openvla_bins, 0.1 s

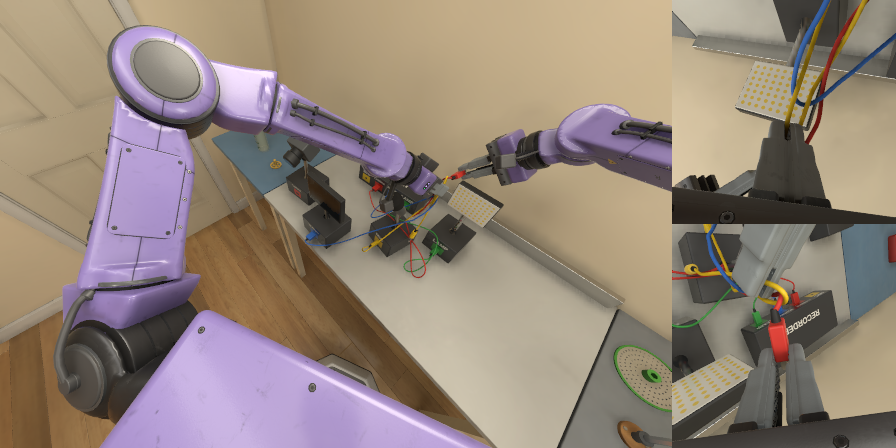R 319 -129 561, -41 5 91, -46 -88 -15, 11. L 256 -86 568, 80 21 57, -32 -64 70, 3. Base. Camera 710, 0 -58 -81

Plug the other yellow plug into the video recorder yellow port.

128 128 128 128 128 128 1 126 126 123 128 128 128 0 128 128 128
